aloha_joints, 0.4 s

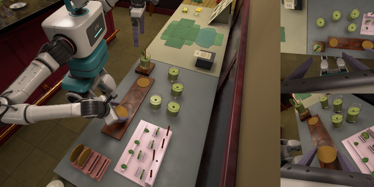R joints 112 101 -120 121 -69 63 -28, 350 -317 81, 20 54 -82, 69 -67 -28, 84. L joints 123 20 -89 97 122 -97 80, 371 39 299, 0 0 -100, 0 -100 0, 128. Torso joints 322. Camera 563 -727 760, -16 62 -77, 97 22 -3
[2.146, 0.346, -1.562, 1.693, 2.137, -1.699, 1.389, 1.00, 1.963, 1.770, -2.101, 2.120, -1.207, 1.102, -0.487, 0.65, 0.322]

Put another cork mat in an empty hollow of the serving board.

[2.145, 0.346, -1.562, 1.694, 2.136, -1.698, 1.389, 1.00, 1.859, 1.724, -2.183, 2.161, -1.062, 0.804, -0.857, 0.62, 0.322]
